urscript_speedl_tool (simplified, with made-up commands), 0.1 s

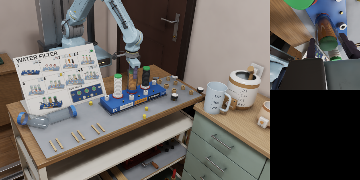R 11 622 1249, -1 100 1, 34 1 -94, 57. Base. Camera 1584, 3 51 86, 100 -5 0

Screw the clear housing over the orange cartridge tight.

speedl(in_tool([0.034, 0.006, 0.000, -0.03, -0.02, 1.09]), a=5)
rq_move(76)
set_base([0.000, 0.000, 0.00])
